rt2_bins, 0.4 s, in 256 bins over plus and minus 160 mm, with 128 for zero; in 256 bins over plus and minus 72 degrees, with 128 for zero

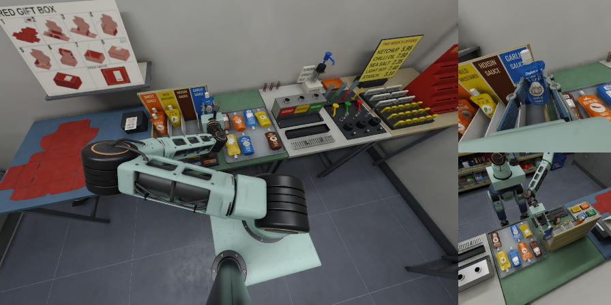R 600 100 194, 98 0 -22, 0 -100 0, 37. Base. Camera -15 122 758, 49 -10 -87, -20 -98 0

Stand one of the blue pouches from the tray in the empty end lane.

0 146 151 126 128 128 128 187 128 128 128
